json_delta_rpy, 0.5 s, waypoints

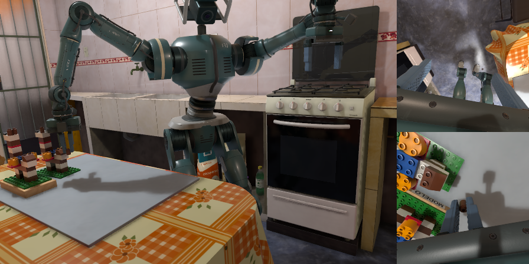R 85 -600 120, 0 -1 -100, 16 99 -1, 14. L 515 213 373, 0 0 -100, 0 -100 0, 110. Base. Camera 1267 -522 411, -91 35 -23, 37 93 -6

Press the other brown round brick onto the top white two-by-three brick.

{"right": {"position": {"x": -98.5, "y": -49.2, "z": 106.3}, "rotation": {"roll": 0.3, "pitch": 0.0, "yaw": -33.1}, "grip": 0.00}, "left": {"position": {"x": 0.1, "y": -0.1, "z": 0.0}}}
